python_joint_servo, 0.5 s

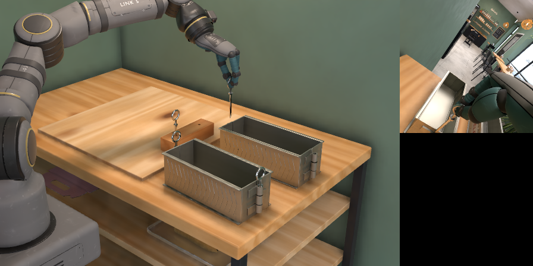R joints -44 63 -84 67 19 77 81, 568 -89 169, 12 -20 -97, -14 -97 18, 0, tips 12 34 104, 18 41 105, 3 44 105. Torso joints 499. Base. Camera -359 -805 600, 68 59 -43, 66 -75 0
arm.servo_j([-0.775, 1.105, -1.472, 1.163, 0.326, 1.342, 1.418])
arm.gripper.move(0.000)
arm.move_thumb(0.012, 0.034, 0.104)
arm.move_index(0.018, 0.041, 0.105)
arm.move_middle(0.003, 0.044, 0.105)
torso.move(0.499)
base.move(0.000, 0.000, 0.000)

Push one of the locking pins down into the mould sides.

arm.servo_j([-0.780, 1.118, -1.460, 1.179, 0.330, 1.330, 1.425])
arm.move_thumb(0.013, 0.040, 0.103)
arm.move_index(0.017, 0.038, 0.104)
arm.move_middle(0.004, 0.043, 0.105)
